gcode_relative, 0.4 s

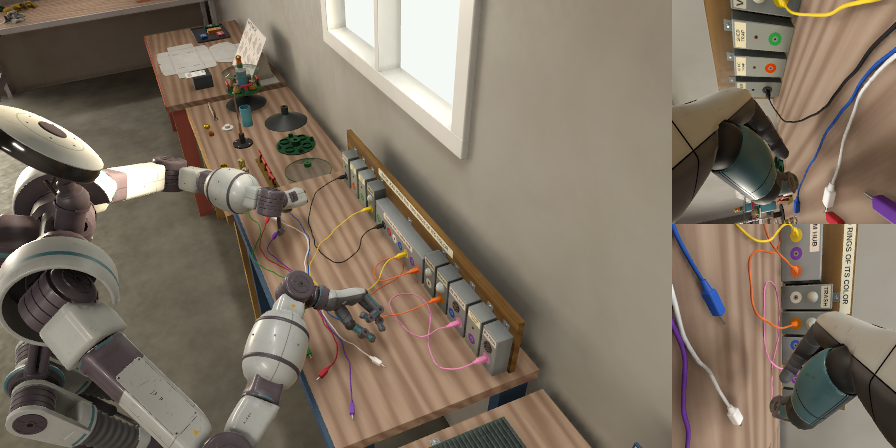R 747 -278 77, 40 -67 -63, 87 49 3, 10, tips 22 37 153, 23 80 155, 9 55 93. L 696 389 73, -14 76 -64, -98 -21 -3, 10, tips 21 -37 154, 23 -80 155, 9 -54 92. Base. Camera 375 -1187 1194, 24 76 -61, 93 -35 -7

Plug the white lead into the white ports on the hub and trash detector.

T1 G91 G1 X-7.2 Y-14.1 Z-8.2 A0.4 B-0.1 C-3.6 S9.7
T2 G91 G1 X-10.7 Y5.6 Z-5.3 A-0.4 B-0.3 C6.4 S10.1
